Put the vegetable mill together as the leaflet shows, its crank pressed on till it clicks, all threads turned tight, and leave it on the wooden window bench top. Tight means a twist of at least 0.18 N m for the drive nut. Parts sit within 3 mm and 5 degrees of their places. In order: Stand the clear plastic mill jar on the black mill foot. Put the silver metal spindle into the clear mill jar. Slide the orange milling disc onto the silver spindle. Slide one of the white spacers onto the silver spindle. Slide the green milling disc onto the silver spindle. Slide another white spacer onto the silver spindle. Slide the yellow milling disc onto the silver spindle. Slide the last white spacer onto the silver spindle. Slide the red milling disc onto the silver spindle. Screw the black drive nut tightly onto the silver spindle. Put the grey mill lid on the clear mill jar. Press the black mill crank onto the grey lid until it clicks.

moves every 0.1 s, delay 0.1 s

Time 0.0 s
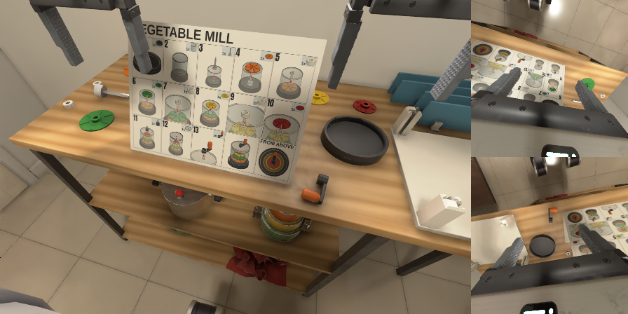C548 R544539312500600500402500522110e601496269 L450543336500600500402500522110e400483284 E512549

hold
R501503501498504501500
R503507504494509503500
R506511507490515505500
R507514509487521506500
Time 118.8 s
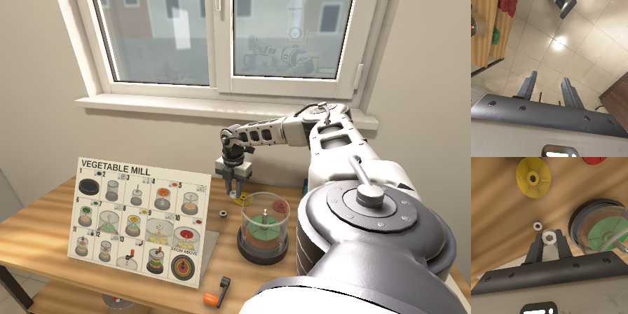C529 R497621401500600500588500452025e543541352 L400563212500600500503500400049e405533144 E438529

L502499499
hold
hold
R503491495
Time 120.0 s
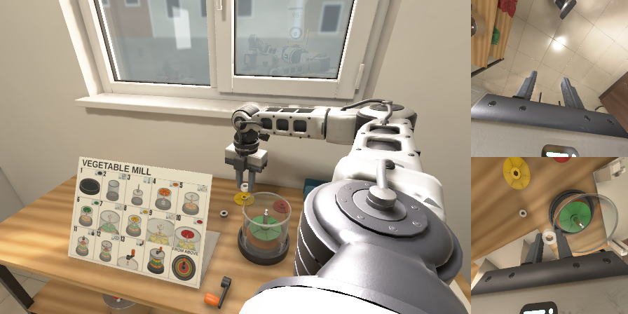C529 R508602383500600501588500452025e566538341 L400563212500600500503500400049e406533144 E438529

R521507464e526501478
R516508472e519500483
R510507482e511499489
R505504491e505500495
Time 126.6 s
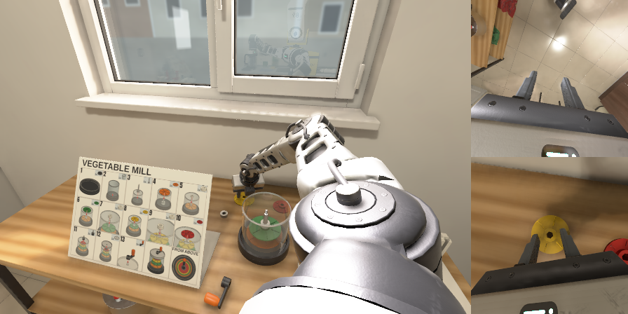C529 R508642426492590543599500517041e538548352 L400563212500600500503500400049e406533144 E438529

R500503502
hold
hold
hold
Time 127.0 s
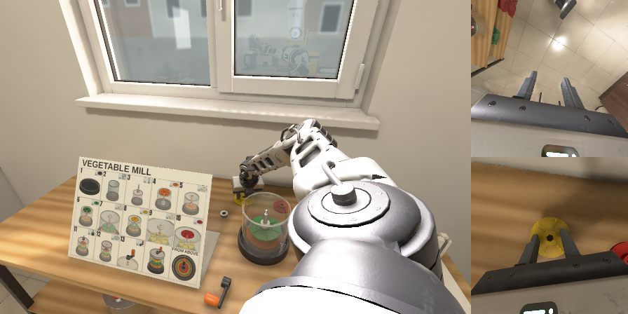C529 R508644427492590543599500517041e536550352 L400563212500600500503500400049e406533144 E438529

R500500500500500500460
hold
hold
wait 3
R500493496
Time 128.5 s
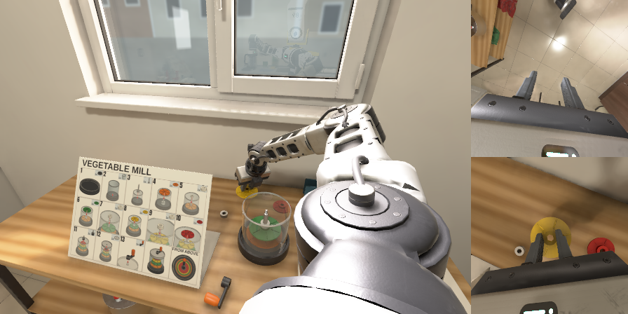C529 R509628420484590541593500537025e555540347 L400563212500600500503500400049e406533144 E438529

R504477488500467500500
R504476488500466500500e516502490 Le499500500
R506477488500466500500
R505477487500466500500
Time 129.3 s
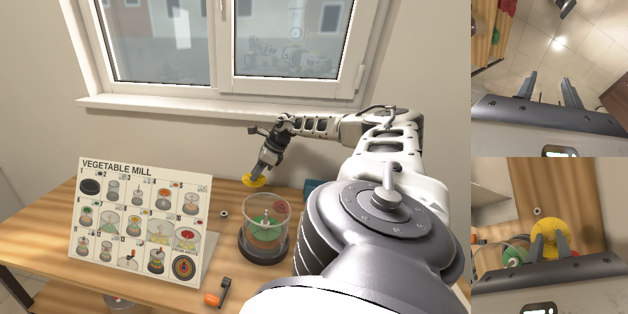C529 R514606408456590507515500599025e566539340 L400563212500600500503500400049e406533144 E438529

R510485484500466500500
R512491482500467500500
R514497480500467500500
R516502478500467499500
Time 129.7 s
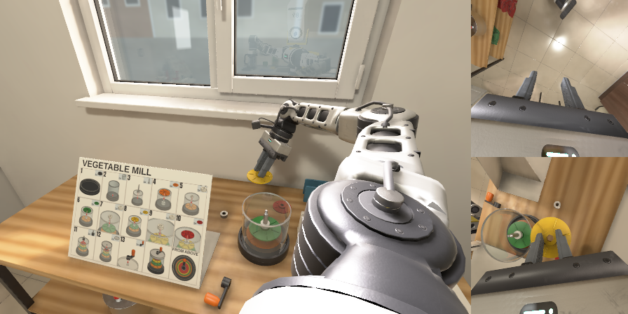C529 R518600401458590485466500594025e564539342 L400563212500600500503500400049e406533144 E438529

R517505478500467499500e498502500
R517506479500470500500e500504501
R515506482499474500500
R512505486500480500500
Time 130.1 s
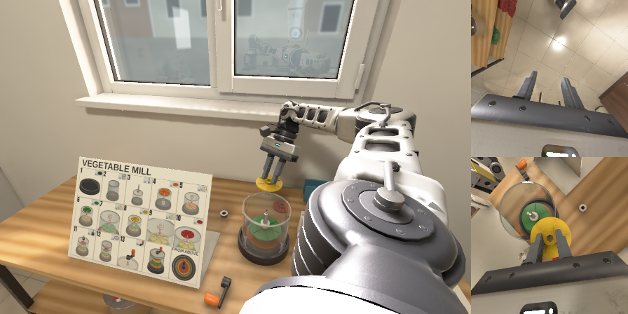C529 R525601393469590469430500571025e564539342 L400563212500600500503500400049e406533144 E438529

R508503490500486500500
R504501495500492500500
hold
hold
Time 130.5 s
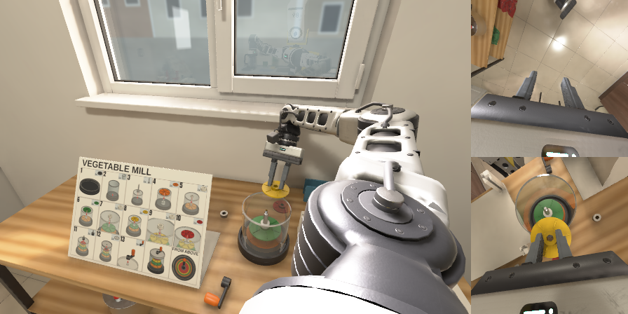C529 R529602387478590462413500549025e565539341 L400563212500600500503500400049e406533144 E438529

hold
R497500494
R493501486
R489502479
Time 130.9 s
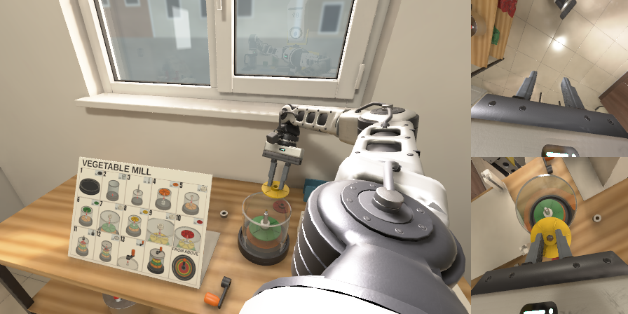C529 R529602386479590462413500548025e565539341 L400563212500600500503500400049e406533144 E438529

R487502475499499500500
R486504475
R488507478
R492511485e504504496
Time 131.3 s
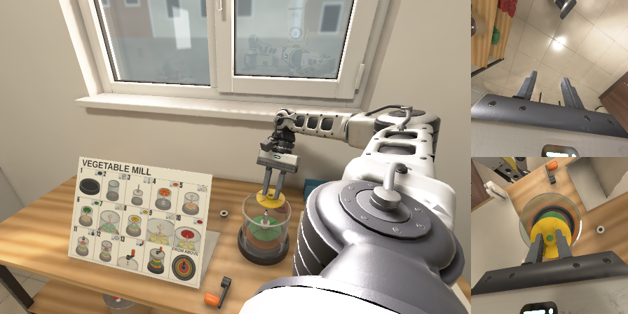C529 R523604376479590461412500548025e571539337 L400563212500600500503500400049e406533144 E438529

R495514492500499500500
R498515496
R500514499
R500512500
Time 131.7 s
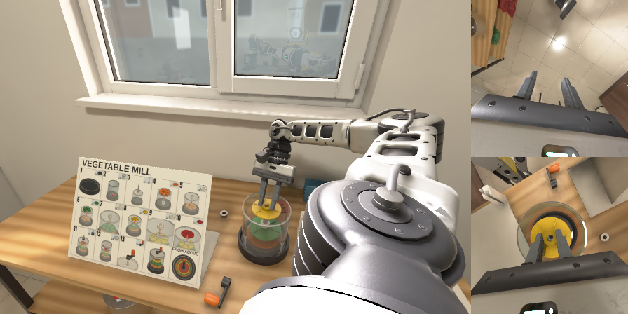C529 R521609372480590461412500547025e571539336 L400563212500600500503500400049e406533144 E438529

R500510500
R500508500
R500505500
R500503500
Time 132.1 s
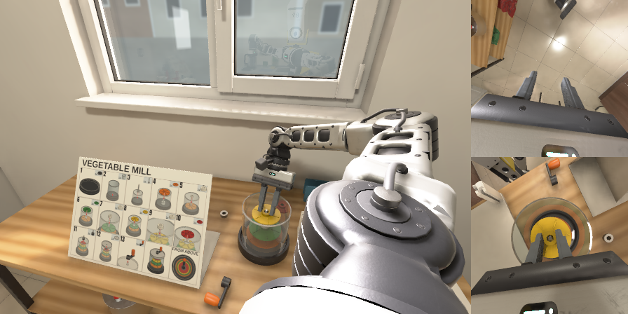C529 R521614372480590461412500547025e570539337 L400563212500600500503500400049e406533144 E438529

R500502501
hold
R500500500
hold
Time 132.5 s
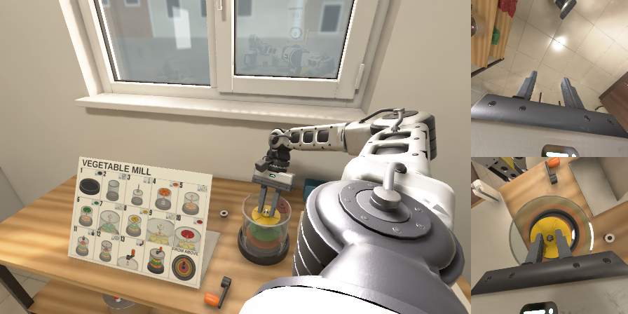C529 R521615372480590461412500547025e570539338 L400563212500600500503500400049e406533144 E438529

hold
R500504500
R500508500
R500510500
R500511500
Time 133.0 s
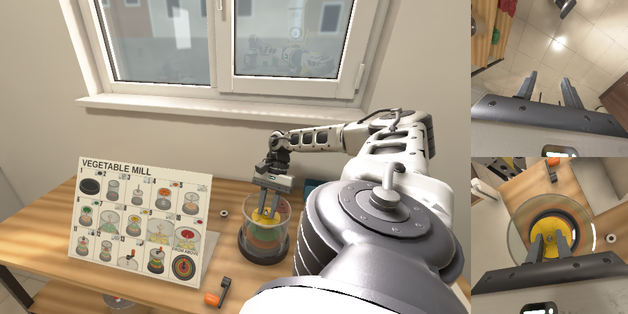C529 R521617372480590461412500547025e569539338 L400563212500600500503500400049e406533144 E438529

R500510500
R500508500
R500505500
hold
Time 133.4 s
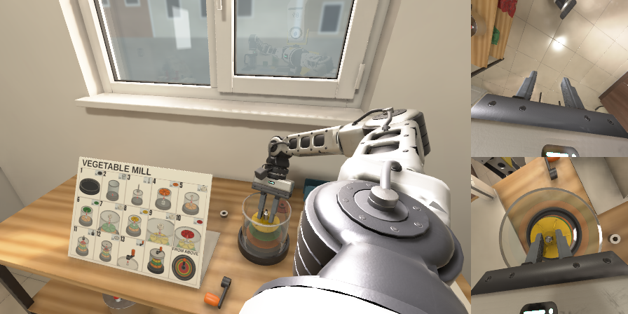C529 R521621372480590461412500547025e568539339 L400563212500600500503500400049e406533144 E438529

R500501500
hold
hold
R500500500500500500513
hold
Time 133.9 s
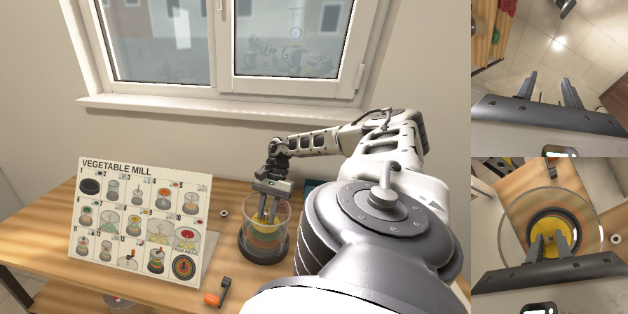C529 R521622372480590461412500547025e567539339 L400563212500600500503500400049e406533144 E438529

hold
hold
R500498500
R500491500
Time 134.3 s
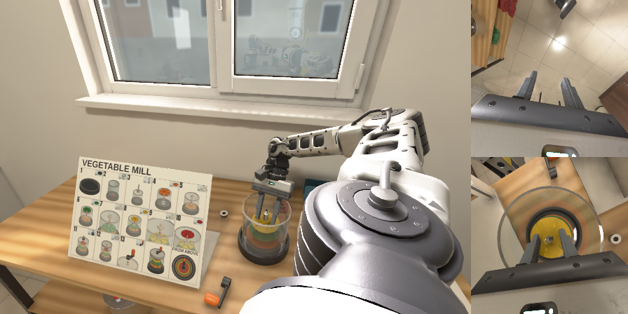C529 R521621372480590461412500547038e567539339 L400563212500600500503500400049e406533144 E438529

R500483500
R499475501
R497470503501499500503
R491472509503498499500
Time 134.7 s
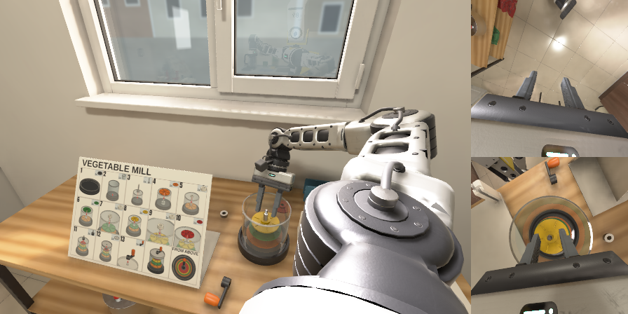C529 R520613372480590461412500547038e570539338 L400563212500600500503500400049e406533144 E438529

R484478515505497498500
R475486522506495497500
R470494528508493496500
R467501532509493496500
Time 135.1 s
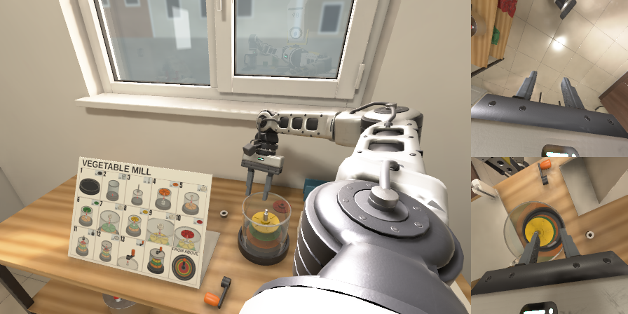C529 R512604380485593467409500541041e566538341 L400563212500600500503500400049e406533144 E438529

R466506532510493496500
R469514529510493496500
R473523526511493497500
R478533523511493497500
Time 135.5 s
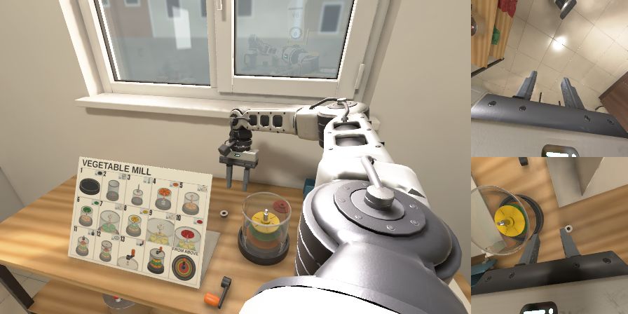C529 R498609393494598480405500531041e549539350 L400563212500600500503500400049e406533144 E438529

R482540520511493497500e469505509
R485540516510493498500
R487535514509494499500
R492528510506496499500
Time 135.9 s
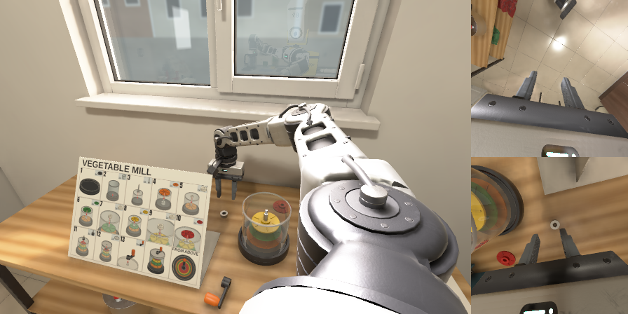C529 R491625401499600494402500521041e536541353 L400563212500600500503500400049e406533144 E438529

R494519507504497499500
R497510504
R499503501501500500500
hold
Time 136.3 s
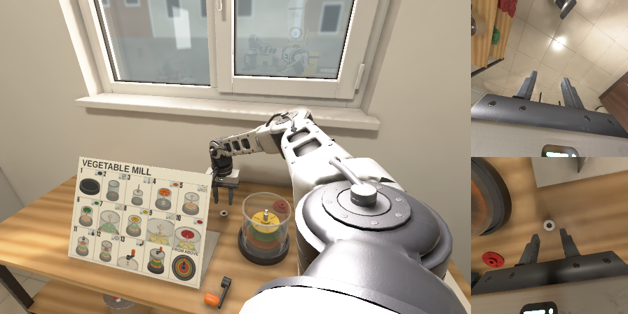C529 R488632404500600499402500517041e529545354 L400563212500600500503500400049e406533144 E438529

hold
R501506500501505500500
R501513499501509500500
R500519498500511500500
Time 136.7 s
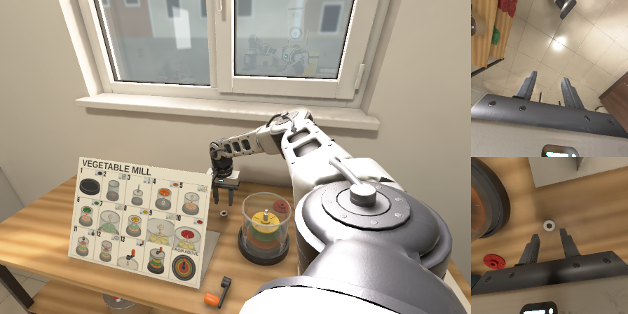C529 R488634404500600500403500522041e529545354 L400563212500600500503500400049e406533144 E438529

R500521499500512500500
R500521499500510500500
R500519499500506500500
R500514500500503500500
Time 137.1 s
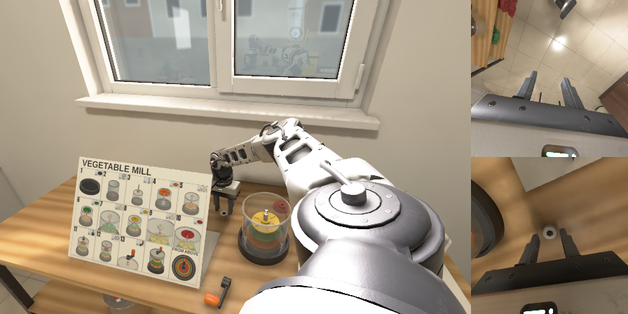C529 R488642403500600500407500536041e526549354 L400563212500600500503500400049e406533144 E438529

R500509500
R500505500
R500503500
R500501500
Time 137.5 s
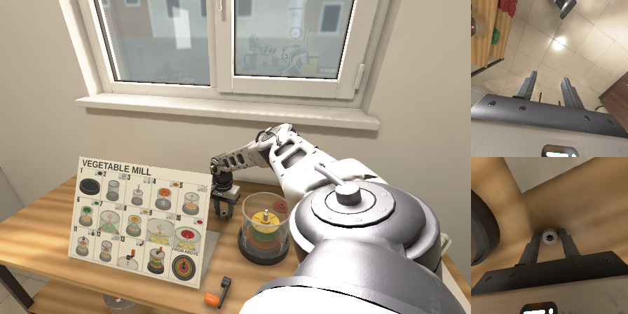C529 R488646403500600500408500539041e523552353 L400563212500600500503500400049e406533144 E438529

hold
R500499500500500500460
hold
hold
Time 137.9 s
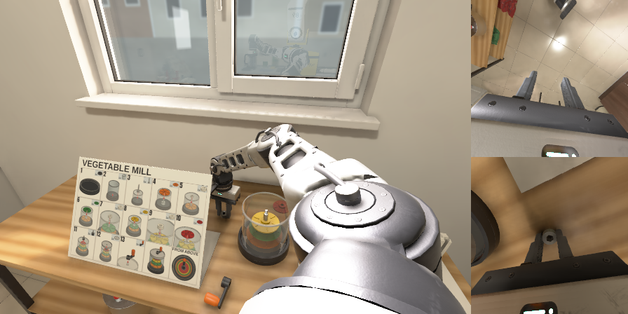C529 R488646403500600500408500539025e523552353 L400563212500600500503500400049e406533144 E438529

hold
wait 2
R502491499
R504480498
R507468496500501500500
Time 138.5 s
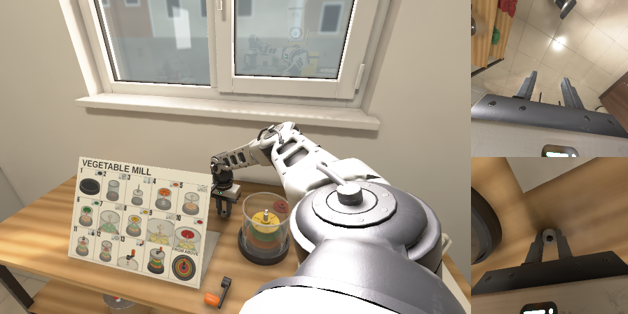C529 R489645403500600500408500539025e525551353 L400563212500600500503500400049e406533144 E438529

R509460494500502500500
R511453492500502500500
R513450491499502500500
R515450491499502500500
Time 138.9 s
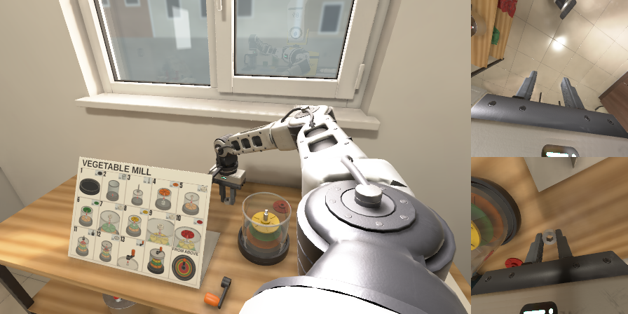C529 R493625400500600501409500541025e538542353 L400563212500600500503500400049e406533144 E438529

R516452490499502500500
R521459487499502500500
R527469483499502499500
R534483479500502499500e538503479
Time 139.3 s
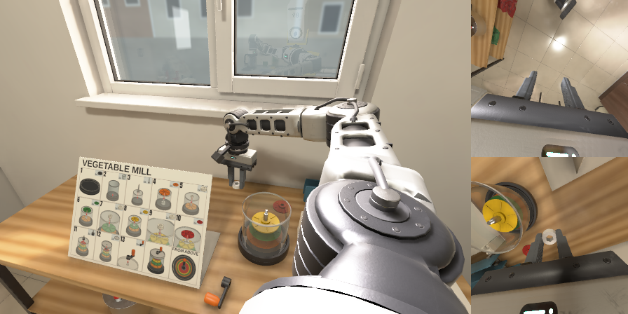C529 R502606395500600500410500544025e553538348 L400563212500600500503500400049e406533144 E438529

R539493476500502500500e540507474
R540500475e539507472
R537504476499501500500e532507473
R529506482e523504479
